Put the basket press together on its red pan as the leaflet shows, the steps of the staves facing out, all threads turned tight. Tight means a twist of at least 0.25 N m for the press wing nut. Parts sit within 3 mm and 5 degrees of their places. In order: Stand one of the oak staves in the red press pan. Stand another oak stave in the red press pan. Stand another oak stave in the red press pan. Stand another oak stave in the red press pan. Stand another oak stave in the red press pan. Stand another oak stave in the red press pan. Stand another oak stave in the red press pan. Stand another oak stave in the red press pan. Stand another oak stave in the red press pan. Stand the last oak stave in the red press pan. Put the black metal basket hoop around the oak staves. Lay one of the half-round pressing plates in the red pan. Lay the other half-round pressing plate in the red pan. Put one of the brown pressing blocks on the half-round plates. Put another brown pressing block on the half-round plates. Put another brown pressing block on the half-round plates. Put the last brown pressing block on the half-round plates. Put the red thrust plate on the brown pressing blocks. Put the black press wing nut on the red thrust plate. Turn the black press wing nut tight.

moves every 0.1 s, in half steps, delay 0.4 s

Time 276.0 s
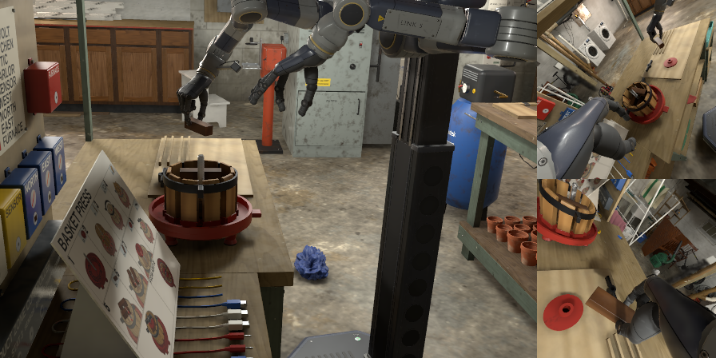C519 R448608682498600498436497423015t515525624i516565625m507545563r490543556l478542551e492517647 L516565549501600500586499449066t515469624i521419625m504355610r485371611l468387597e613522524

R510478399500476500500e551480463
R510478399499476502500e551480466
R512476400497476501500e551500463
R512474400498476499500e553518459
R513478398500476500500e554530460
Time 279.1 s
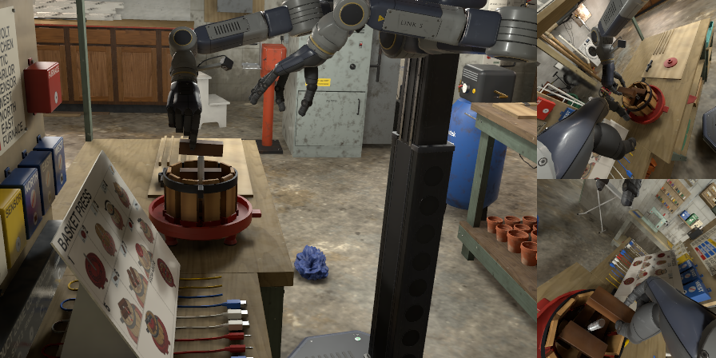C519 R460594577501600497516497401015t515525624i515565625m507545563r490543556l478542551e523524623 L516565549501600500586499449066t515469624i521419625m504355610r485371611l468387597e613522524

R502554504
R503546502
R502534504
R502524504
R501518503
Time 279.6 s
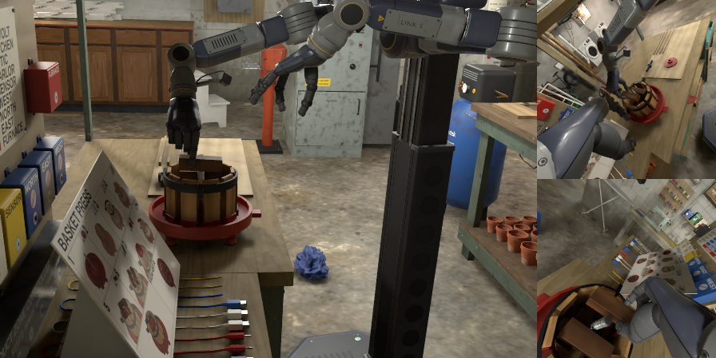C519 R459606576501600497518497402015t515525624i515565625m507545563r490543556l478542551e520532624 L516565549501600500586499449066t515469624i521419625m504355610r485371611l468387597e613522524

R501518503
R502510504
hold
hold
hold
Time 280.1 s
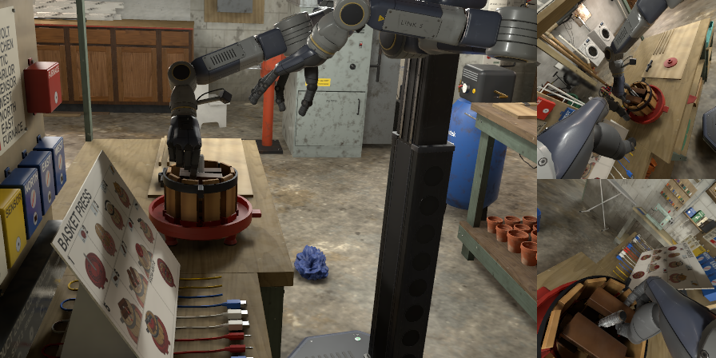C519 R459615576501600497517497402015t515525624i515565625m507545563r490543556l478542551e518537625 L516565549501600500586499449066t515469624i521419625m504355610r485371611l468387597e613522524

hold
R503498502
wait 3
R501496503
R501494503
R501496503498504499500
R501500503498506499500
R501502503
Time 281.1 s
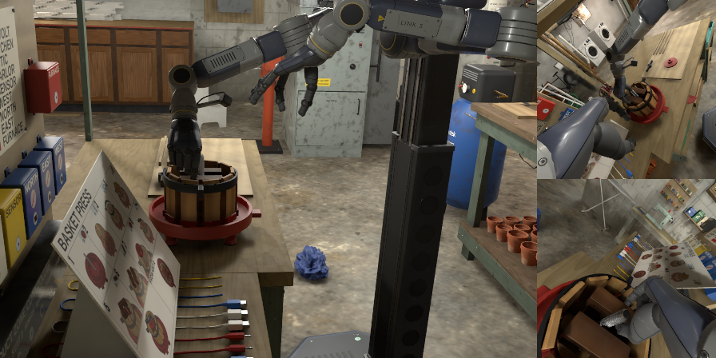C519 R460615576501600497517497402015t515525624i515565625m507545563r490543556l478542551e519537625 L516565549501600500586499449066t515469624i521419625m504355610r485371611l468387597e613522524

R502502504499502502500
hold
hold
R501500503
hold
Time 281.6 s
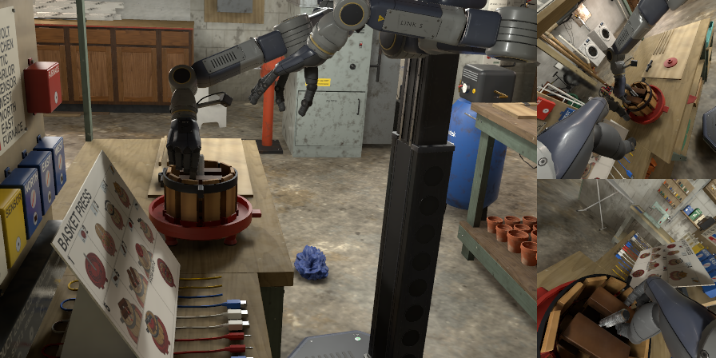C519 R459616576501600496515496401015t515525624i515565625m507545563r490543556l478542551e519537624 L516565549501600500586499449066t515469624i521419625m504355610r485371611l468387597e613522524

Rt501510498i501490498
Rt500503499i500496499
Rt500499500i500501500
Rt500498500i500502500
Rt500497500i500503500
Rt500496500i500503500
Rt500497500i500504500m500500501
Rt500501500i500504500m500499505r500499502l500499501
Rm500499506r500498506l500498505
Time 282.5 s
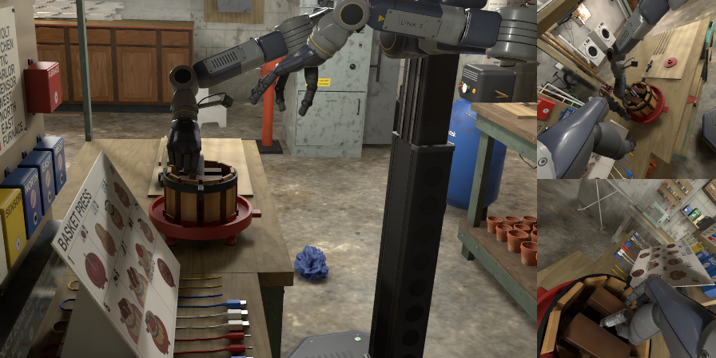C519 R459616576500600496514496401018t514523624i515567626m507545563r490543556l478542551e519537624 L516565549501600500586499449066t515469624i521419625m504355610r485371611l468387597e613522524

Rt501502500m500500506r500498504l500498504
R503494502m499500506r500497504l501499506
R502476504r500498503
R501454503r500499503l501500503e502472497
R502432501m500500502r500500502l500500502e508458495
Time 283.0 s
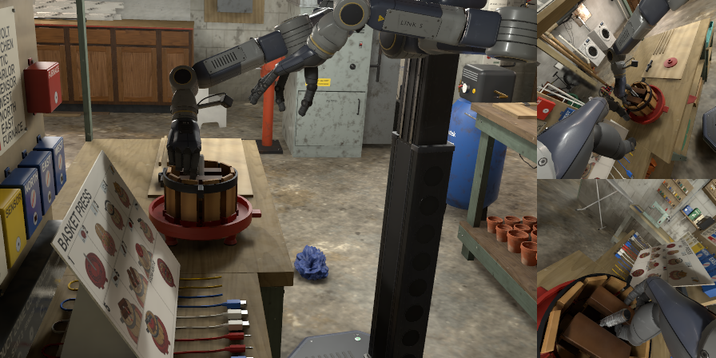C519 R459616576500600496514496401021t514522624i515572626m507544568r490542559l478540554e519537624 L516565549501600500586499449066t515469624i521419625m504355610r485371611l468387597e613522524

R503420502r500500502e508454495
R502424504r500500502
R502438504
R502464504r500501501
R501488503
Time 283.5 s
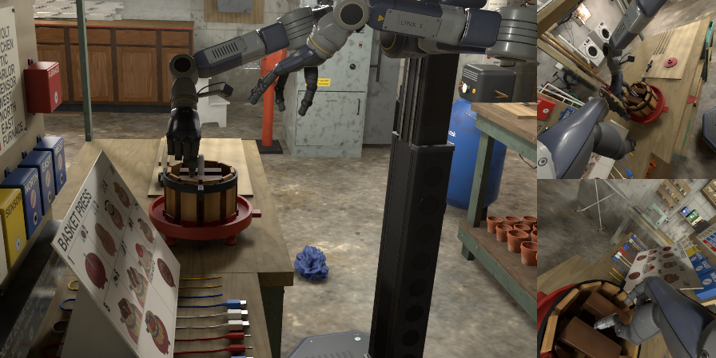C519 R459605576500600496514496401021t515522624i515573626m506543573r490540564l479539559e522528623 L516565549501600500586499449066t515469624i521419625m504355610r485371611l468387597e613522524

Rm500500501
hold
hold
R503498502t500496501i501504501m500500504
Rt500486502i501515501m499504521
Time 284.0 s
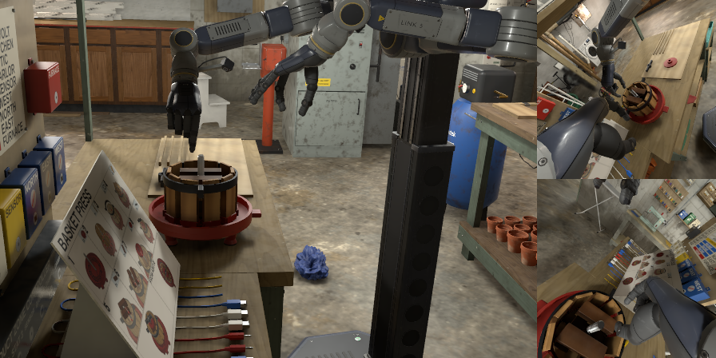C519 R459594576500600496514496401021t515522624i515573626m506543574r490540566l478539559e523524623 L516565549501600500586499449066t515469624i521419625m504355610r485371611l468387597e613522524

Rt500475501i503525500m498526542
Rt500471498i505524498m499549545
Rt500479497i505516498m499557528
Ri506510498m502536508
Rm502519500
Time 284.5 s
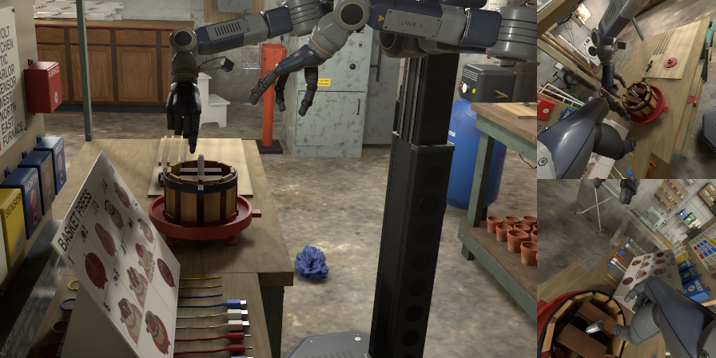C519 R460594576500600496514496401043t515509626i516587627m505547597r490540566l478539559e523524623 L516565549501600500586499449066t515469624i521419625m504355610r485371611l468387597e613522524

hold
hold
hold
R504492533500510500500t500508501i500496501m500496500
R506488564500520500500t500516501i500488501m500488500
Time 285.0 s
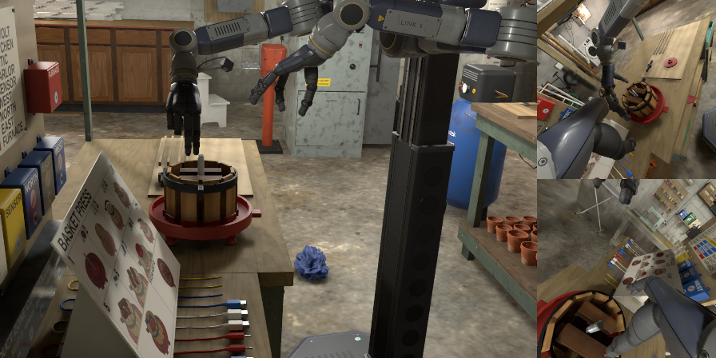C519 R459594576500600496514496401096t515488623i524606624m506605625r490540566l478539559e523524623 L516565549501600500586499449066t515469624i521419625m504355610r485371611l468387597e613522524

R508496587500530500500i500488501m500488500e531474491
R509512601503534499500t500512500i500488500m500488500e527480493
R509522608503536499500t500513500i500489500m500488500e522488495
R507524607503536499500t500514500i500489500m500488500e514494497
R507528607503536499500t500507500i500489500m500488500e505500499
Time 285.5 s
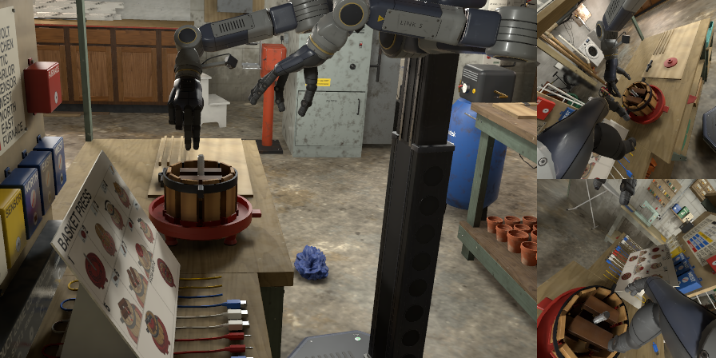C519 R460593587500600496500496400079t515502624i524595626m506596625r490540566l478539559e529520621 L516565549501600500586499449066t515469624i521419625m504355610r485371611l468387597e613522524

R508528606503536499500t500504500i500490500m500495500e497506501
R508528606503536499500t500502500i500495500m500495500e496508500
R507528607503536499500i500497500m500496500e487512502
R507530607501536498500t500506499i500496499m500495499e476516504
R508530606500536500500t500501500i500499500m500498500e469518509
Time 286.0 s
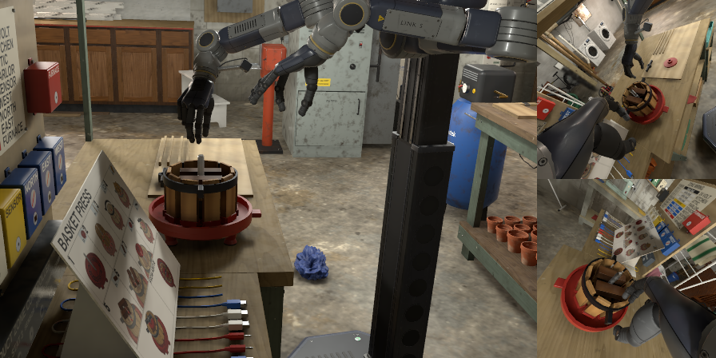C519 R461600616499600498467498406048t515516624i524578626m506579625r490540566l478539559e532518620 L516565549501600500586499449066t515469624i521419625m504355610r485371611l468387597e613522524

R508536603501534498500t500507499i500496499m500497499r500500499e463522510
R507546600501534498500t500498500i500501500m500501500r500500501e459538513
R507556593503532499500i500501500e456546518
R508566584503528499500r500500501e455554520 Le498500499
R505580569500522500500e458562523
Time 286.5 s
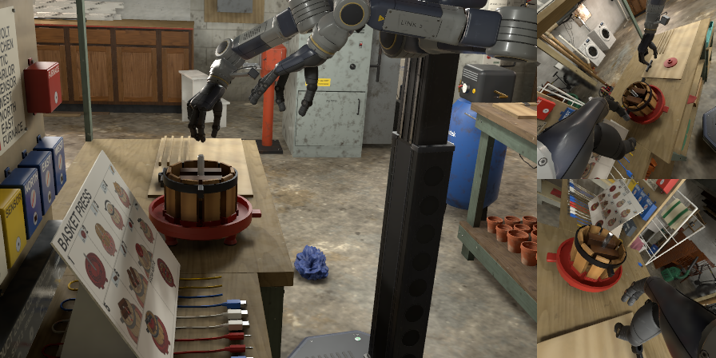C519 R463609645500600499437499422039t515520624i524574625m506575625r490540566l478539559e525523622 L516565549501600500586499449066t515469624i521419625m504355610r485371611l468387597e613522524

R504588551500516500500e467568524
R504582533500510500500e479558520
R502566515502506501500
R503536507
R503510502
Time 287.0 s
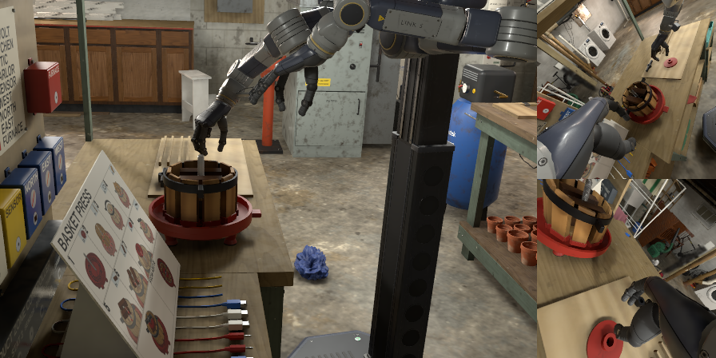C519 R464628665500600500420500440042t515518624i524575625m506576625r490540566l478539559e513538628 L516565549501600500586499449066t515469624i521419625m504355610r485371611l468387597e613522524

hold
hold
hold
hold
R499500502
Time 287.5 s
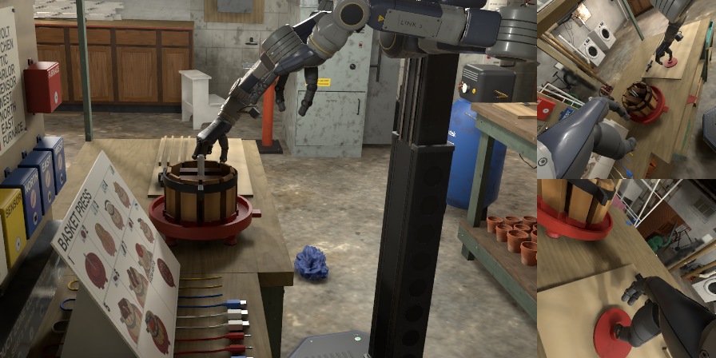C519 R464638667500600500419500442042t515518624i524575625m506576625r490540566l478539559e512545630 L516565549501600500586499449066t515469624i521419625m504355610r485371611l468387597e613522524

hold
hold
R501498503
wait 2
R509486520
R517478538497500501500
R515494537
R511516528e483516516
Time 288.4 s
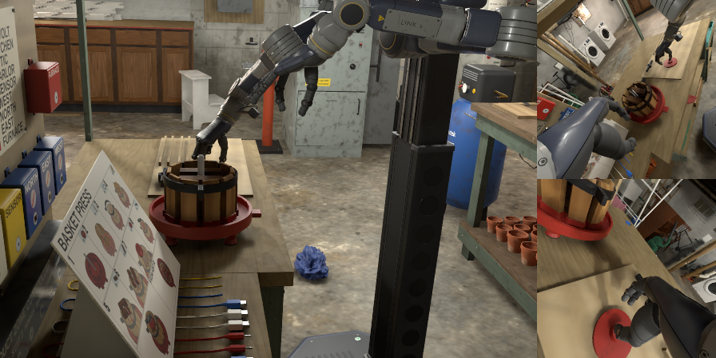C519 R463637667500600500419500442042t515518624i524575625m506576625r490540566l478539559e512545630 L516565549501600500586499449066t515469624i521419625m504355610r485371611l468387597e613522524

R507516516
hold
R502500501500498500500
hold
R502502501
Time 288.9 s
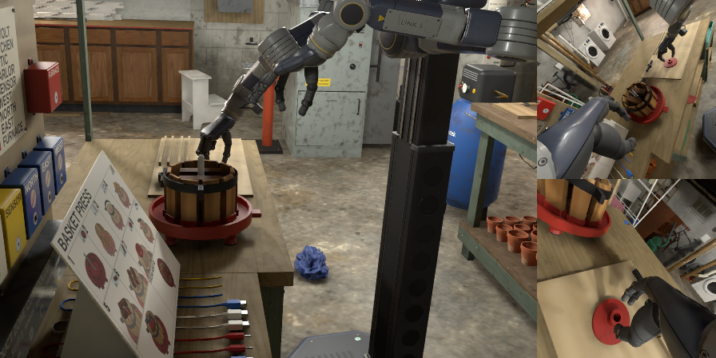C519 R466637674500600499419499442042t515518624i524575625m506576625r490540566l478539559e509548633 L516565549501600500586499449066t515469624i521419625m504355610r485371611l468387597e613522524

R502516501
R502530501
R501532503
R501528503502500501500
R501516503
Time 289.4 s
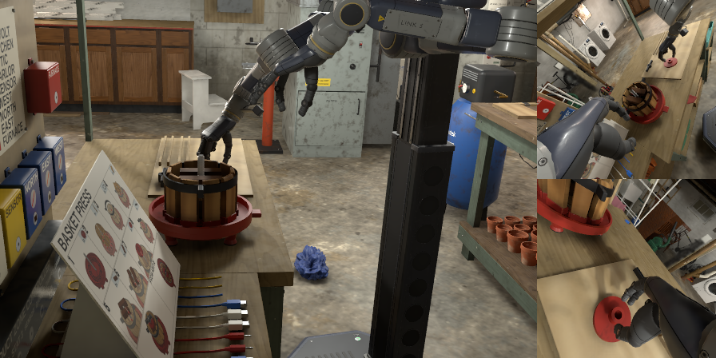C519 R466638674500600499419499441042t515518624i524575625m506576625r490540566l478539559e509549633 L516565549501600500586499450066t515469624i521419625m504355610r485371611l468387597e613522524

hold
hold
Rt500500501
Rt500504501i500497501m500497501
Ri500496500m500496500
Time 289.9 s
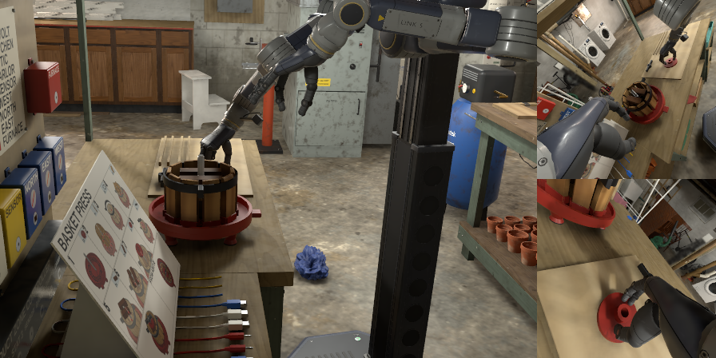C519 R466644674499600500419500441042t515518624i524575625m506576625r490540566l478539559e510552634 L516565549501600500586499449066t515469624i521419625m504355610r485371611l468387597e613522524

R503506502t500505500i500495500m500495500
Rt500506500i500494500m500495500
Rt500506500i500495500m500495500
Ri500494500m500495500
Rt500507499i500493499m500495500
Rt500508499i500499500m500498500
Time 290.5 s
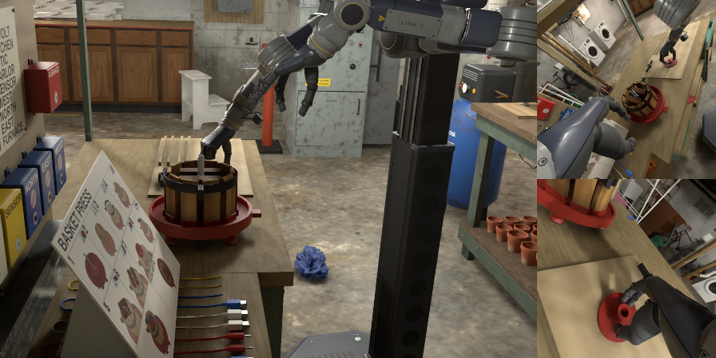C519 R466644674500600501419500441036t515520625i524571625m506571625r490540566l478539559e510552634 L516565549501600500586499449066t515469624i521419625m504355610r485371611l468387597e613522524

Rm500501500
hold
Rt501507500
hold
Rt501507500
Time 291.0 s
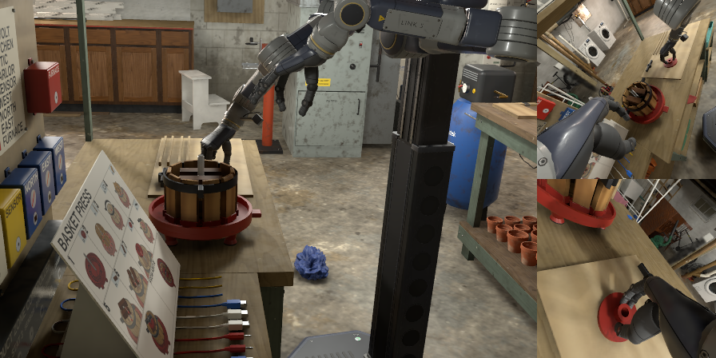C519 R466644674500600501419500441029t514523625i524566626m506566626r490540566l478539559e510552634 L516565549501600500586499449066t515469624i521419625m504355610r485371611l468387597e613522524

Rt501508500
Rt501508499
Rt501505499i500497500m500499500
Rt502516496i499492498m500493498r500500498l501500499
Rt503527491i498486496m500488496r500500497l501500497
Rt504535486i497483494m499485494r500500497
Rr500500497
Rr500500497l500500498
Rr500500497l500500498
Rm500485494r500500497l500501498
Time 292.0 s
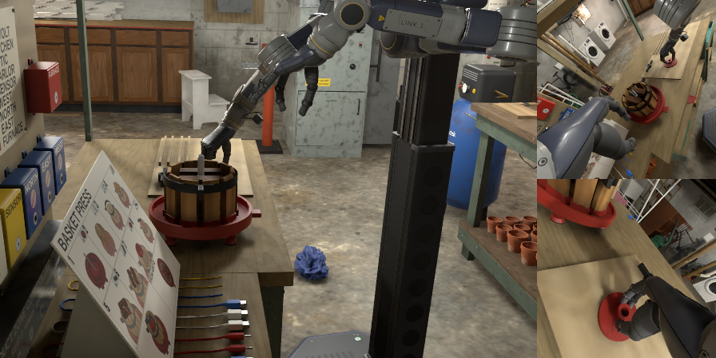C519 R466644674500600501419501441023t515527625i524565626m507566625r490540564l479539557e510552634 L516565549501600500586499449066t515469624i521419625m504355610r485371611l468387597e613522524

hold
Rr500501497l500501498
Re524528496
Re553558490
Rr499501498l500501498e567572494
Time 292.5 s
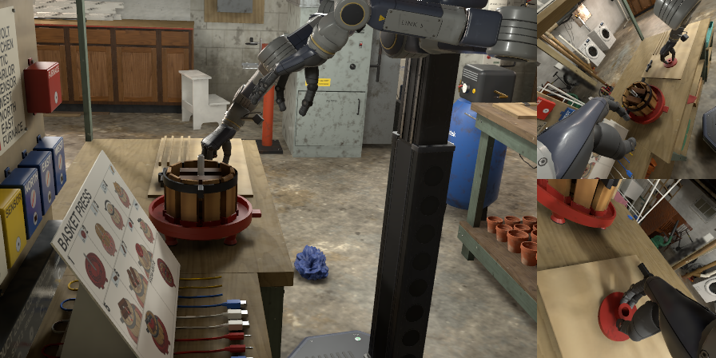C519 R467644674500600501419500441022t514528625i524565625m506566625r490540560l479540554e510552634 L516565549501600500586499449066t515469624i521419625m504355610r485371611l468387597e613522524

Re569576502
Re571574510
Rt504533487r500502499e572574520
Re570570528
R499506502498500499500e566568538
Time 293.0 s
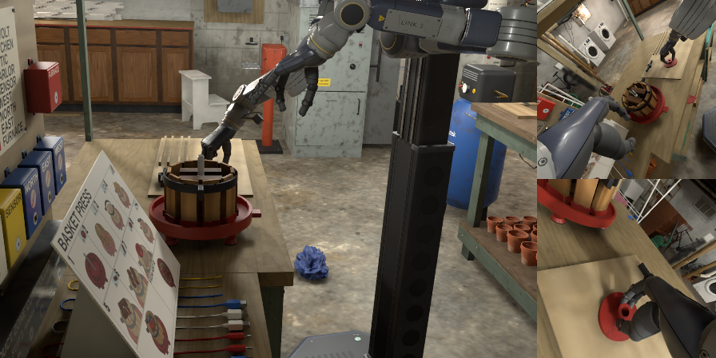C519 R467644674500600501419500441022t514528625i524565625m506566625r490541557l478542551e522566633 L516565549501600500586499449066t515469624i521419625m504355610r485371611l468387597e613522524

Re565566547
Re564562553
Re561558558
R500506500e557554565
Re552548572
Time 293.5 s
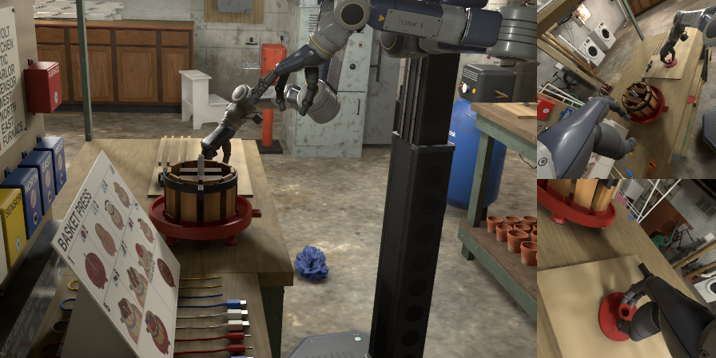C519 R466644674501600500419501441022t514528625i523565625m506566625r490543556l478542551e540584641 L516565549501600500586499449066t515469624i521419625m504355610r485371611l468387597e613521524

Re548542576
R502508501e541536579
R500498500e532528571
R500476500e515516544
R500444496t503532488m500486494e502510532
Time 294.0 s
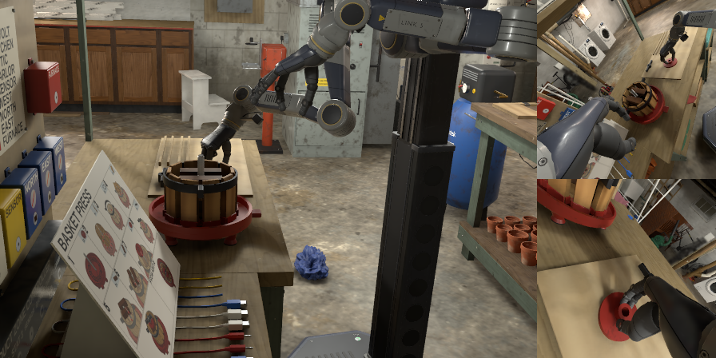C519 R466644674500600500419501441022t514528625i523565625m506566625r490543556l478542551e554598660 L516565549501600500586499449066t515469624i521419625m504355610r485371611l468387597e613522524

R499412486t503531488i498485495e493510538
R501396475t503533487i498484494m500485493
R505398461
R502408450i498484495
R498418433e465476427
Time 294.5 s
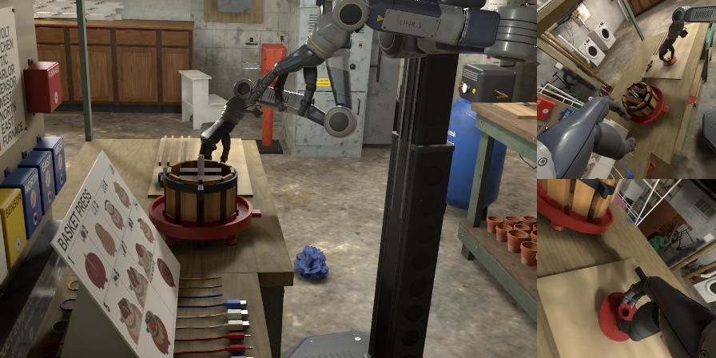C519 R466633672500600500419500441022t514528625i523565625m506566625r490543556l478542551e557603673 L516565549501600500586499449066t515469624i521419625m504355610r485371611l468387597e613522524

R496428422e474474428
R497442412e485472437
R499452408e495472443
R500462404e499472448
R498466403e501472452
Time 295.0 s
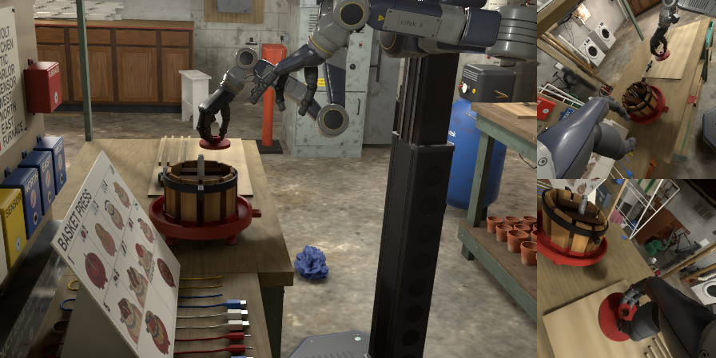C519 R466610656500600500419500441022t514528625i525565625m507566625r490543556l478542551e549599662 L516565549501600500586499449066t515469624i521419625m504355610r485371611l468387597e613522524

R497470400e502470454
R497470400t505532487e501468456
R497470400e498466457
R497468400e498464457
R499470401e496464460
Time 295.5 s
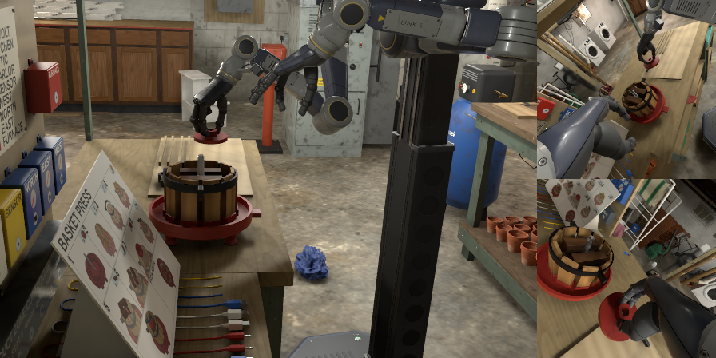C519 R465600629501600500419501441022t514528625i525565625m507566625r490543556l478542551e548591648 L516565549501600500586499449066t515469624i521419625m504355610r485371611l468387597e613522524

R499474401499500502500e495464462
R497482400e493462465
R499490406e492466471
R500506427e495480485
R501518456e497492493
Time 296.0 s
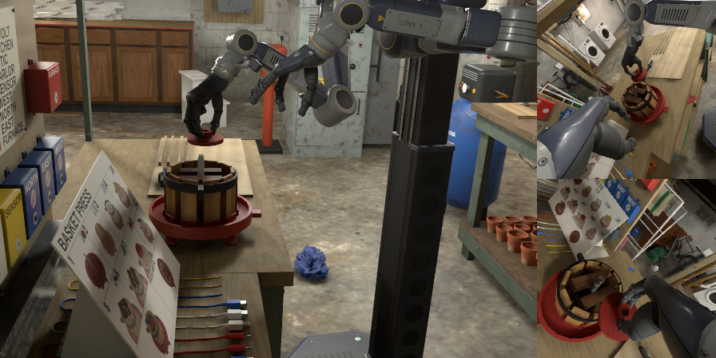C519 R464594601500600500419501441022t514528625i525565625m507566625r490543556l478542551e547581637 L516565549501600500586499449066t515469624i521419625m504355610r485371611l468387597e613522524

R500514484
hold
hold
hold
hold
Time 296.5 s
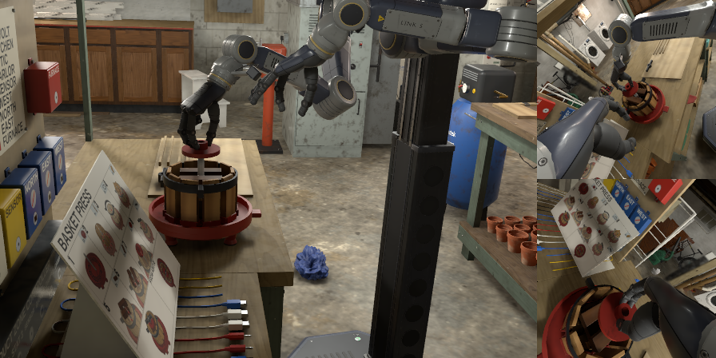C519 R464596583500600501419500441022t514528624i525565626m507566625r490543556l478542551e546576633 L516565549501600500586499449066t515469624i521419625m504355610r485371611l468387597e613522524

hold
R502494504497500501500t505532487
R503494507495500501500
hold
R504498505
R503502502
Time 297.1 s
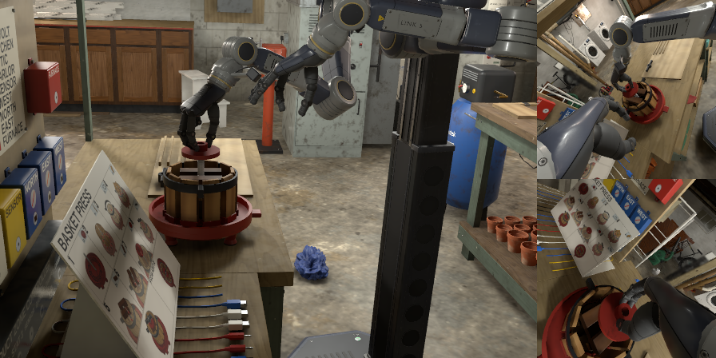C519 R464596584500600500419500441022t514528624i525565626m507566625r490543556l478542551e547577633 L516565549501600500586499449066t515469624i521419625m504355610r485371611l468387597e613522524

R502506501
R501508503
R502506504499502502500
R502506504
R502506504
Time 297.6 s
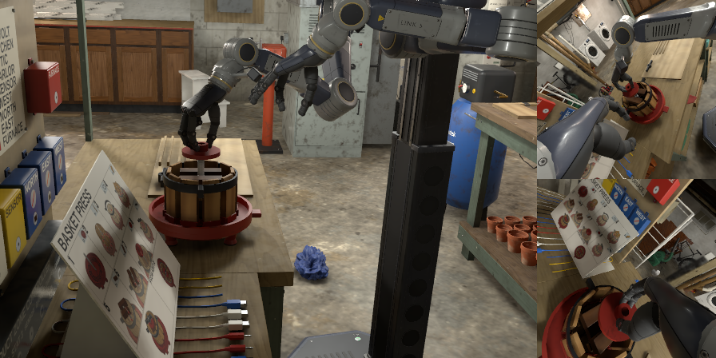C519 R464597584500600498419498441022t515528625i525565626m507566625r490543556l478542551e547578634 L516565549501600500586499449066t515469624i521419625m504355610r485371611l468387597e613522524

R502508504
R502506504
R503506502
R502506501
R501508503
